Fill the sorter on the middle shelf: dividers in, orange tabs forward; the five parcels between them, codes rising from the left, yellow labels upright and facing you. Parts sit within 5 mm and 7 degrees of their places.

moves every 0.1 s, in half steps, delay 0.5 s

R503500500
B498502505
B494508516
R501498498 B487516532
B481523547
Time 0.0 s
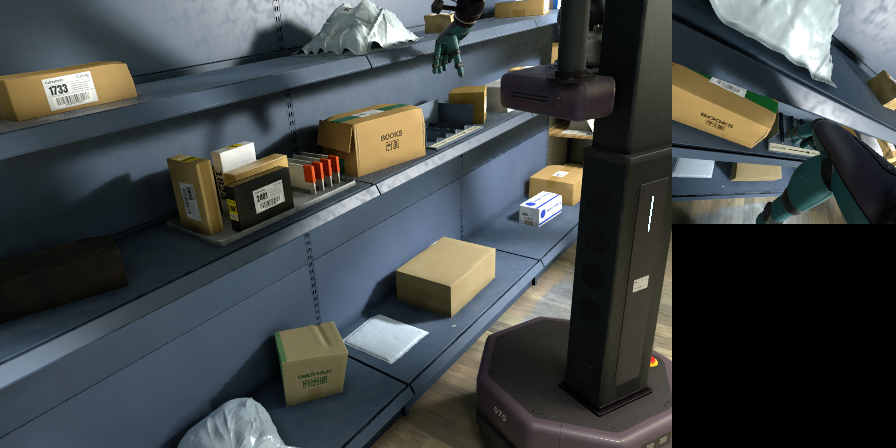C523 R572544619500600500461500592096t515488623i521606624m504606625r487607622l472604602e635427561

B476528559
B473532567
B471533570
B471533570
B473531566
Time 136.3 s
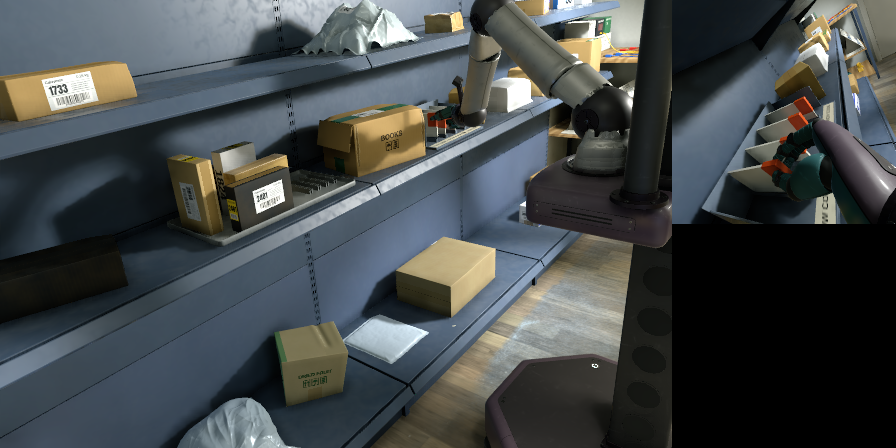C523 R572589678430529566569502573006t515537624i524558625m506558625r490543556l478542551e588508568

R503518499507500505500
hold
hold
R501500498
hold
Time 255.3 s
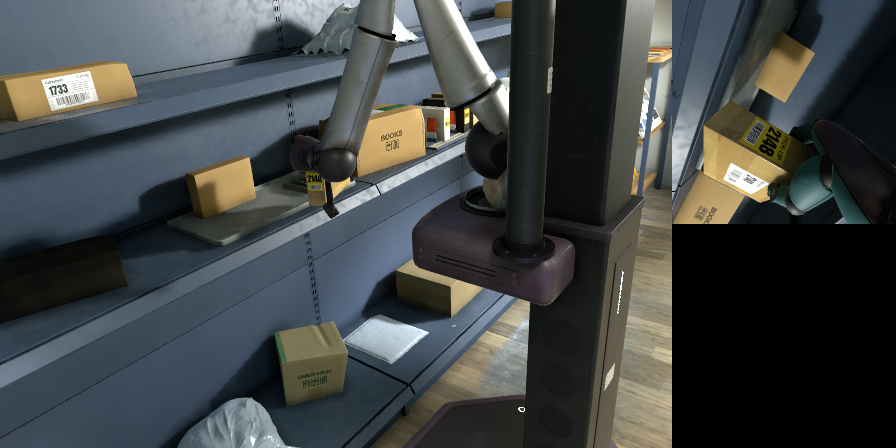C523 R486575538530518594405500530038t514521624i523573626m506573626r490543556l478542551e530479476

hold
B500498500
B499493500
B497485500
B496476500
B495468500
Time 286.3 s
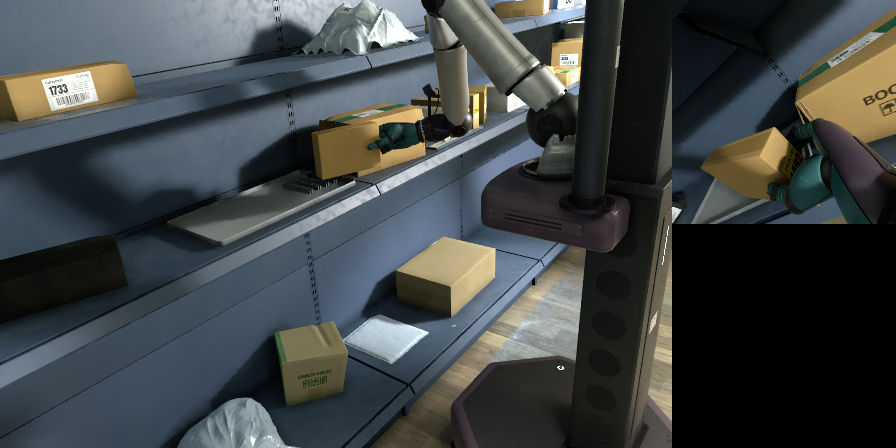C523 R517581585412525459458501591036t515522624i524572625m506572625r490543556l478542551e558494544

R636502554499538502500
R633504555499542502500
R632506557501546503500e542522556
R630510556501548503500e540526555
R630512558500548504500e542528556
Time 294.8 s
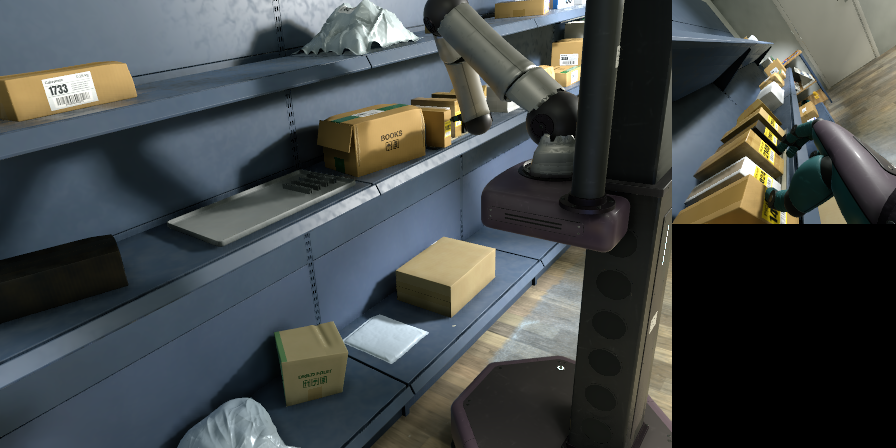C523 R590587661456525586589499545049t515514624i524579625m506579625r490540566l479539560e560505562

R485500515
R476500522
R475500524
R473498523
R474498522
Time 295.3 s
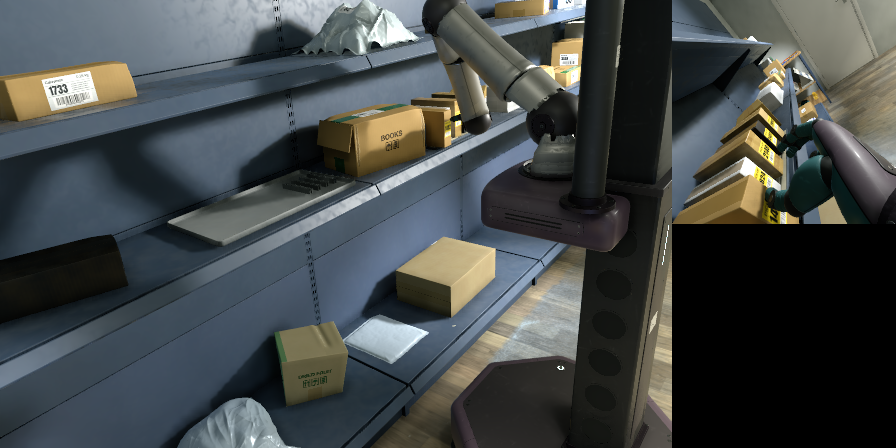C523 R590587661457525587589499545049t515514624i524579625m506579625r490540566l479539560e560505561

R477498519
R483498515
R490498509
hold
hold
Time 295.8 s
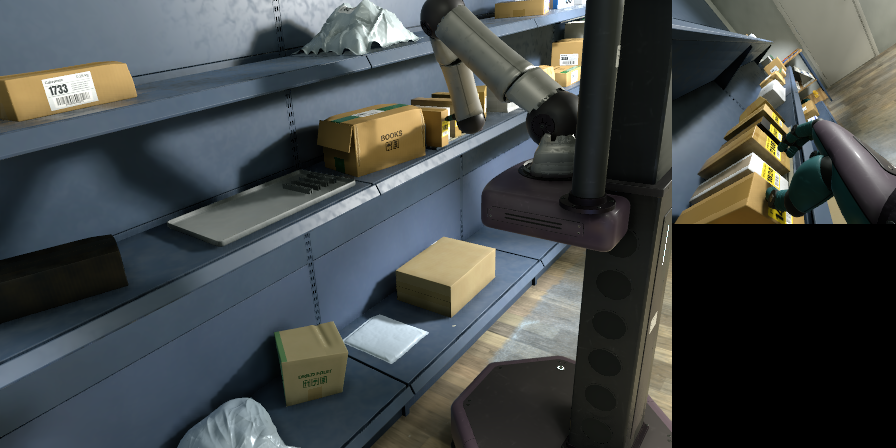C523 R586587666457526586589500545048t515515624i524579625m506579625r490540566l479539560e558507561

hold
R517500485e501498498
R531498472e508492497
R545492460e517482496
R551484456e525472493
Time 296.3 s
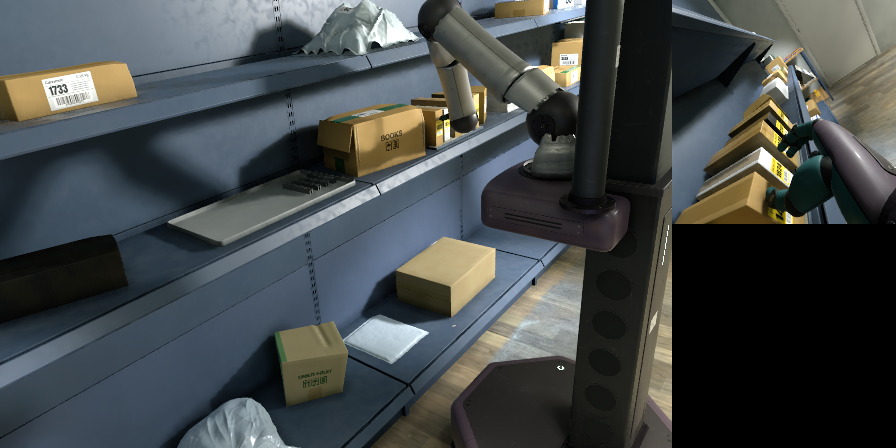C523 R583587668457526586589500545048t515515624i524579625m506579625r490540566l479539560e557508561

R562474445e535460489
R572464437e543452481
R570462436
R560468445
R538480466
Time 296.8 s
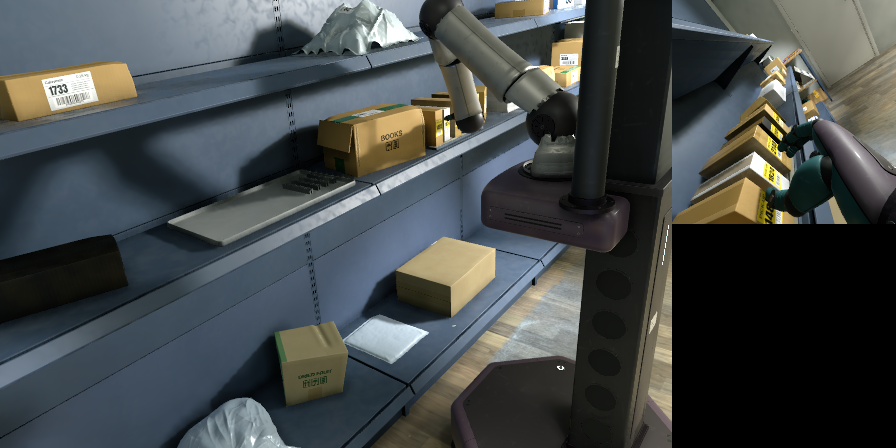C523 R588586663457526586589500545049t515515624i524579625m506579625r490540566l479539560e559505561

R520490482
hold
hold
hold
hold
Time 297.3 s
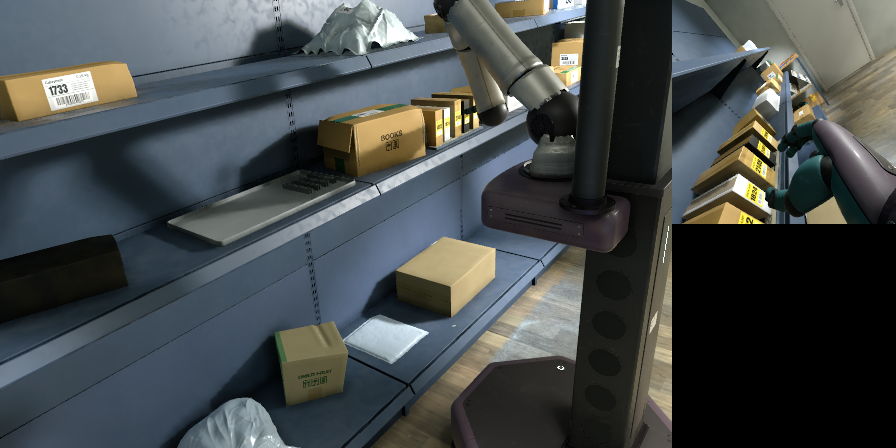C523 R600580652457526586589500545049t515515624i524579625m506579625r490540566l479539560e567497557

hold
hold
hold
hold
hold
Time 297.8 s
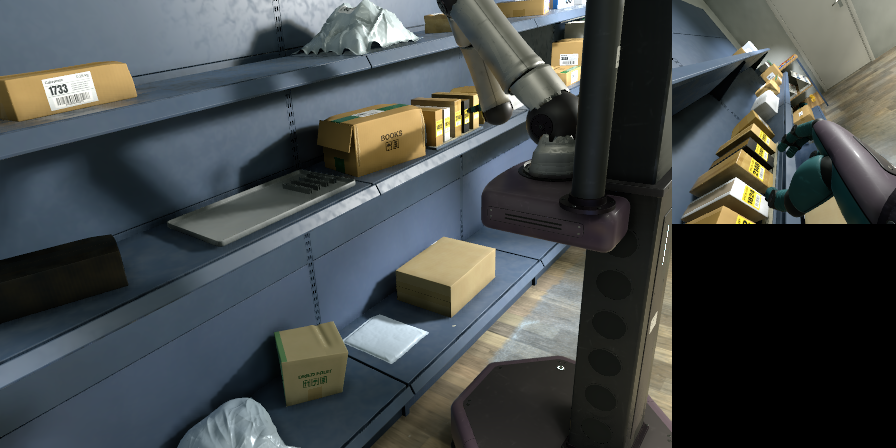C523 R601579651457526586589500545049t515515624i524579625m506579625r490540566l479539560e567496557

hold
hold
hold
hold
hold
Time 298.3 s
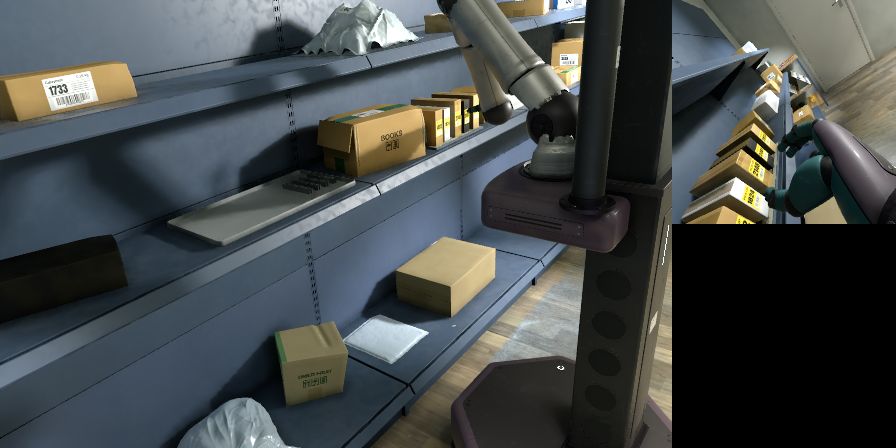C523 R601579651457526586589500545049t515515624i524579625m506579625r490540566l479539560e567496557

done
